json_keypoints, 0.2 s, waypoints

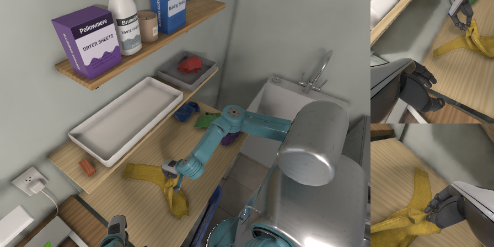R 484 118 952, -1 0 -100, 99 -11 -1, 0, tips 11 43 123, 22 52 124, 3 58 125. L 458 401 1012, 0 0 -100, -83 55 0, 37, tips 15 -21 124, 21 -73 125, 4 -73 125. Base. Camera 205 432 1787, 37 -55 -75, -81 -58 3
{"right": {"points": [485.0, 117.8, 1071.6, 474.3, 118.7, 951.6, 494.1, 116.5, 951.5], "thumb": [10.6, 42.6, 122.5], "index": [22.1, 52.0, 124.1], "middle": [3.4, 57.9, 124.9]}, "left": {"points": [458.7, 402.0, 1131.8, 434.7, 417.2, 1011.8, 482.2, 385.7, 1011.8], "thumb": [15.2, -20.8, 124.3], "index": [21.1, -72.7, 125.1], "middle": [4.0, -73.0, 125.2]}, "base": [0.0, 0.0, 0.000]}

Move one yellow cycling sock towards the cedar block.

{"right": {"points": [501.2, 112.6, 1053.6, 490.4, 113.2, 933.6, 510.4, 111.4, 933.5], "thumb": [19.6, 73.0, 106.3], "index": [19.3, 34.0, 114.9], "middle": [5.0, 46.9, 119.9]}, "left": {"points": [458.6, 402.0, 1132.0, 434.4, 417.3, 1011.9, 482.3, 385.5, 1012.0], "thumb": [15.3, -20.4, 124.3], "middle": [4.0, -73.6, 125.1]}, "base": [0.0, 0.1, 0.000]}
